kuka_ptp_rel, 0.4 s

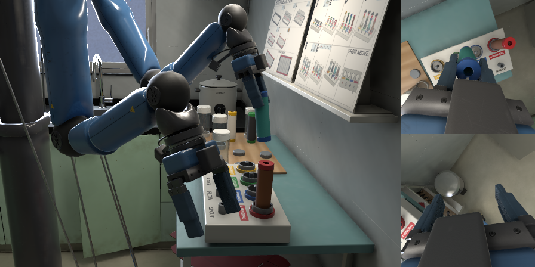R joints 42 -5 127 -1 -93 1, 377 -486 177, 34 -32 -88, -68 -73 0, 94. L joints -36 30 104 -1 -110 2, 535 -107 299, 34 -22 -91, -54 -84 0, 38. Torso joints 800. Base. Camera 310 -1028 486, 7 96 -28, 100 -7 2

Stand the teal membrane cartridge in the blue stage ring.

R: PTP_REL {A1 -0.22, A2 -0.08, A3 0.17, A4 -0.15, A5 -0.05, A6 0.16}
L: PTP_REL {A1 -3.86, A2 2.45, A3 -15.36, A4 0.26, A5 5.57, A6 -0.53}
L: GRIP(27.0)
